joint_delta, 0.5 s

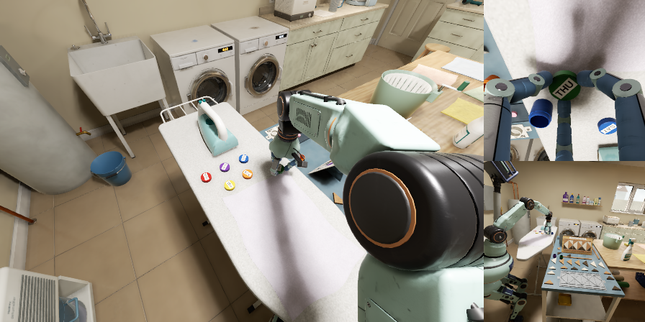R joints -41 37 71 -8 66 -77, 441 389 141, -1 -1 -100, -52 85 -1, 33, tips 0 -24 146, 21 12 146, -22 12 146. Torso joints 202. Base. Camera 38 256 665, 51 38 -77, 60 -80 0

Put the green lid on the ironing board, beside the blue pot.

R460594375501535447485t500505498i494496497m506496498
